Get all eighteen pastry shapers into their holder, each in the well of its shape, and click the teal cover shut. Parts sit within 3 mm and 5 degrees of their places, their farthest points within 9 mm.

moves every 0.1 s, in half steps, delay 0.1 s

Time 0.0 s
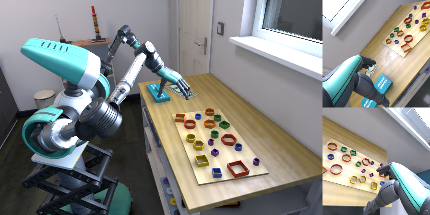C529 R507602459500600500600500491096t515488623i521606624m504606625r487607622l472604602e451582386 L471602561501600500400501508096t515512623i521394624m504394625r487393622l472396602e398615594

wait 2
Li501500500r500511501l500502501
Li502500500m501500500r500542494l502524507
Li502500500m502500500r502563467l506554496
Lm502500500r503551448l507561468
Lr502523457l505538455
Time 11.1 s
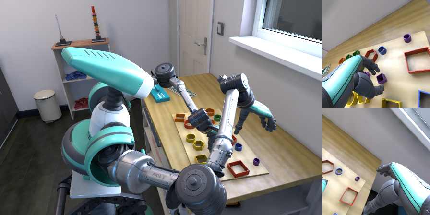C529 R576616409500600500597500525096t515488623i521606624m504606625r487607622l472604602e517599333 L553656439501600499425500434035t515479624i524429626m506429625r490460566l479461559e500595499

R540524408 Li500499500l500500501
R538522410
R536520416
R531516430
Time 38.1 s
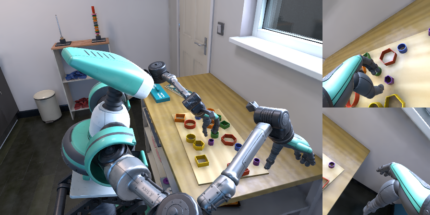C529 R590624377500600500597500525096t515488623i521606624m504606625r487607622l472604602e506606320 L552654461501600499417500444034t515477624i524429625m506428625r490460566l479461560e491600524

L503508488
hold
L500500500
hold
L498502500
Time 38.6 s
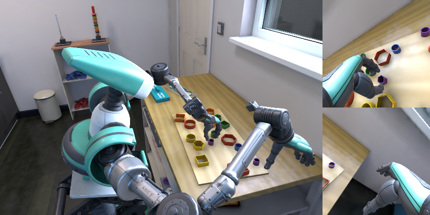C529 R590624378500600500597500525096t515488623i521606624m504606625r487607622l472604602e506606320 L552656458502600499417501445034t515477624i524429625m506428625r490460566l479461560e493601521

L500512502
L500522504500500502500
L500528502
L500528502t500498500i500503500m500503500
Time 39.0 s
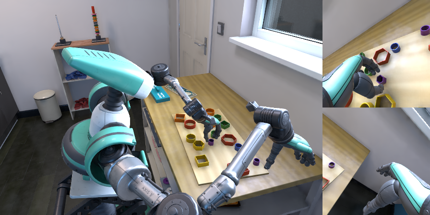C529 R590624378500600500597500525096t515488623i521606624m504606625r487607622l472604602e506606320 L552659458501600499417501445034t515477624i524429625m506428625r490460566l479461560e494603521

L500522500t500495500i500505500m500505500
L500512500i500505500m500505500
Lt500496500i500505500m500505500
L498502500t500496500i500505500m500505500
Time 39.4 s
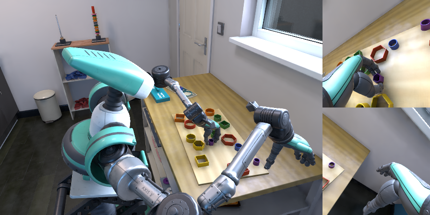C529 R590624378500600500597500525096t515488623i521606624m504606625r487607622l472604602e506606320 L552663458501600500417500445026t515474624i524433625m506433625r490460566l479461560e494605521

Lt500496500i500505500m500505500
Lt500499500i500501500m500501500
Lt500498499m500500499r500500499l500500499
L500498500r500500498
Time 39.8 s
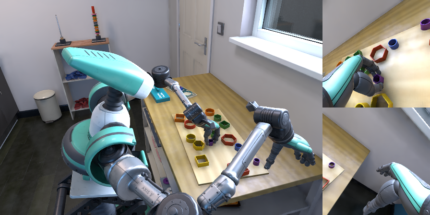C529 R590624378500600500597500525096t515488623i521606624m504606625r487607622l472604602e506606320 L552663458501600500417500445022t515473625i524436626m506436626r490460566l479461560e494605521

L500488500l500500498
L500474502
L499458512500502500500
L496450526500504500500e478474525
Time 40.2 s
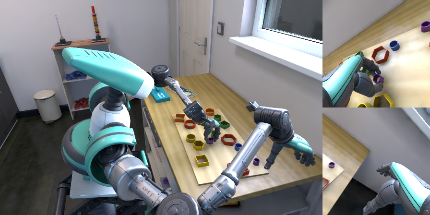C529 R590624378499600500597501525096t515488623i521606624m504606625r487607622l472604602e506606320 L552660459501600499417500445022t515473624i524436626m506435625r490460564l479461558e494604521

L492460558500506500500e461482549
L488476583500510500500e441494572
L487490603500512500500e426504581
L487494609500512500500e419506577
